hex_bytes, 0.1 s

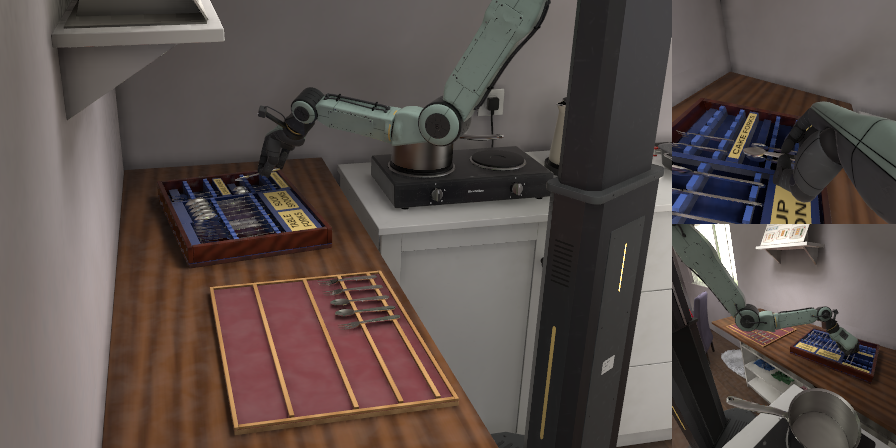R -193 725 2044, -40 91 -13, -15 7 99, 0, tips 22 44 129, 25 67 131, 8 54 77, -13 51 69. Base. Camera 813, 0 39 92, 100 0 0

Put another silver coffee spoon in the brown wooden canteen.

8358FB81881881E80BFFF800800800800800800800800800800800800800800800
